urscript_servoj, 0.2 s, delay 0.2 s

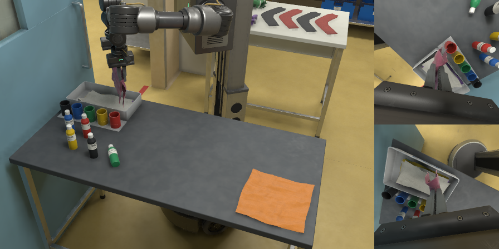R joints 102 10 -109 111 -70 5 98, 450 -76 234, -1 -1 -100, -100 -3 1, 2. L joints 102 14 -109 115 -70 4 102, 445 98 235, -1 0 -100, 100 3 -1, 8. Torso joints 866. Base. Camera 612 1634 1142, -23 -76 -61, -96 28 1
servoj([1.7773, 0.1714, -1.9072, 1.9378, -1.2241, 0.0925, 1.7167]) # right
rq_move(250) # right
servoj([1.7801, 0.2367, -1.9102, 2.0026, -1.2231, 0.0712, 1.7748]) # left
rq_move(237) # left
set_torso([0.866])
set_base([0.000, 0.000, 0.0000])

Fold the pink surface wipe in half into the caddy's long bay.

servoj([1.7765, 0.1704, -1.9090, 1.9324, -1.2250, 0.0929, 1.7137]) # right
rq_move(255) # right
servoj([1.7792, 0.2366, -1.9116, 1.9979, -1.2234, 0.0716, 1.7699]) # left
rq_move(242) # left
set_base([-0.001, 0.000, -0.0007])
